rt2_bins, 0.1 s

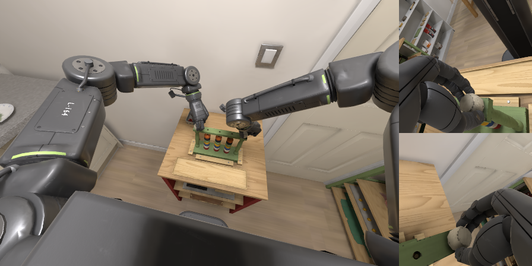R 485 -103 1007, -1 1 -100, 61 -79 -1, 19, tips 6 25 103, 20 56 105, 6 57 105, -9 36 47, -18 35 43. L 487 104 1006, 0 -1 -100, 79 61 0, 20, tips 16 -23 104, 19 -56 105, 5 -55 104, -9 -36 47, -18 -35 42. Base. Head 12 54. Camera 126 17 1467, 57 12 -81, 21 -98 0

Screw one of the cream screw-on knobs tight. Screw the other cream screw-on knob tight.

0 128 128 128 128 128 126 245 128 128 128 128 128 128 128 128 128 128 128 128 128 128 128 128 128 128 128 128 125 238 127 129 128 128 128 128 128 128 128 128 128 128 128 128 128 128 128 128 128 128
